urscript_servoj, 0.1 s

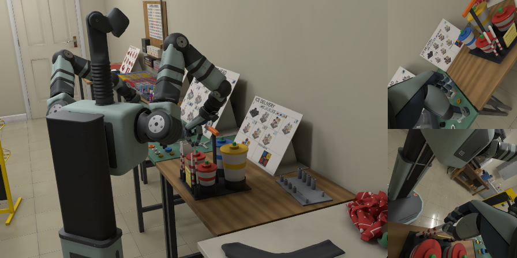R joints 150 -8 -39 130 -69 -43 -101, 316 -200 242, 0 -1 -100, -28 96 -1, 2, tips 13 30 104, 20 45 105, 6 46 105, -8 35 51. L joints 138 31 28 105 12 -16 -62, 533 142 228, 3 1 -100, -64 77 -1, 54, tips 13 -6 104, 18 -72 106, 3 -73 105, -10 -73 102. Torso joints 752. Base. Camera -1095 -905 813, 85 42 -31, 43 -90 -5
servoj([2.6198, -0.1406, -0.6867, 2.2646, -1.1975, -0.7461, -1.7625]) # right
rq_move(248) # right
set_thumb([0.013, 0.030, 0.104]) # right
set_index([0.020, 0.045, 0.105]) # right
set_middle([0.006, 0.046, 0.105]) # right
set_ring([-0.008, 0.035, 0.051]) # right
servoj([2.4165, 0.5388, 0.4918, 1.8321, 0.2031, -0.2796, -1.0831]) # left
rq_move(84) # left
set_thumb([0.013, -0.006, 0.104]) # left
set_index([0.018, -0.072, 0.106]) # left
set_middle([0.003, -0.073, 0.105]) # left
set_ring([-0.010, -0.073, 0.102]) # left
set_torso([0.752])
set_base([0.000, 0.000, 0.0000])

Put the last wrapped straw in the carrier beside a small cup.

servoj([2.5872, -0.1594, -0.6486, 2.2534, -1.1953, -0.7291, -1.7921]) # right
rq_move(255) # right
set_thumb([0.014, 0.034, 0.103]) # right
set_index([0.020, 0.043, 0.104]) # right
set_middle([0.006, 0.044, 0.104]) # right
set_index([0.018, -0.073, 0.106]) # left
set_ring([-0.010, -0.072, 0.102]) # left
set_base([0.000, 0.000, 0.0001])
